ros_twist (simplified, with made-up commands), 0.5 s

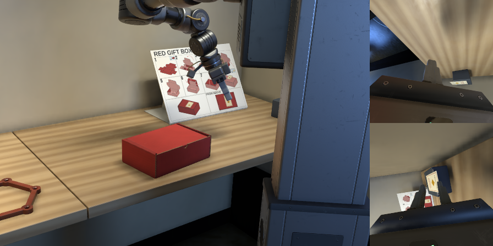R 726 -203 125, 85 30 -43, -33 -33 -88, 30. L 532 169 161, 1 -47 -88, 100 3 0, 0. Base. Camera -976 244 590, 94 5 -33, 6 -100 4

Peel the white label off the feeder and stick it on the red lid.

right_twist: {linear: {x: 0.039, y: 0.036, z: -0.074}, angular: {x: 0.00, y: 0.00, z: 0.00}}
right_gripper: {position: 0.030}
left_twist: {linear: {x: 0.000, y: 0.000, z: 0.000}, angular: {x: 0.00, y: 0.00, z: 0.00}}
left_gripper: {position: 0.000}
cmd_vel: {linear: {x: 0.000, y: 0.000}, angular: {z: 0.000}}
